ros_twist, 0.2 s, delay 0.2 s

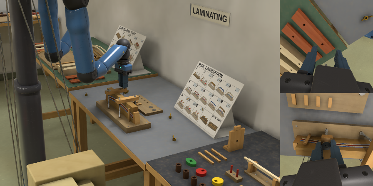R 398 -30 154, 0 0 -100, 26 -97 0, 22. L 337 431 197, 8 6 -99, -78 -62 -10, 44. Base. Camera -539 -1961 935, 44 82 -36, 88 -47 1

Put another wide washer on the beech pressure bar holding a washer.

right_twist: {linear: {x: -0.002, y: 0.001, z: -0.003}, angular: {x: 0.00, y: 0.00, z: 0.00}}
right_gripper: {position: 0.019}
left_twist: {linear: {x: 0.000, y: 0.000, z: 0.000}, angular: {x: 0.00, y: 0.00, z: 0.00}}
left_gripper: {position: 0.044}
cmd_vel: {linear: {x: 0.000, y: 0.000}, angular: {z: 0.00}}
